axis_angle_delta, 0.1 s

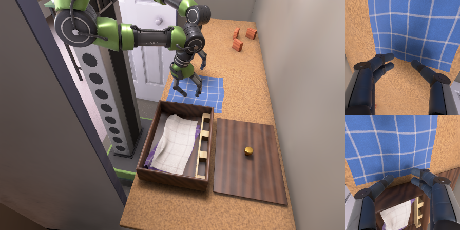R 299 -122 890, 35 0 -94, 94 1 35, 36, tips 0 -27 145, 12 26 147, -12 26 147. L 299 68 891, 35 0 -94, -94 0 -35, 36, tips 0 27 145, 12 -26 146, -12 -26 147. Base. Camera 354 -759 1451, -14 66 -74, 98 20 0

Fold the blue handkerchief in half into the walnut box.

right position: -0.1 0.1 -0.4; gripper: 3.6; thumb: 0.0 0.0 0.0; index: 0.0 0.0 0.0; middle: 0.0 0.0 0.0
left position: 0.0 0.0 -0.4; gripper: 3.6; thumb: 0.0 0.0 0.0; index: 0.0 0.0 0.0; middle: 0.0 0.0 -0.1
base: 0.0 0.0 0.0
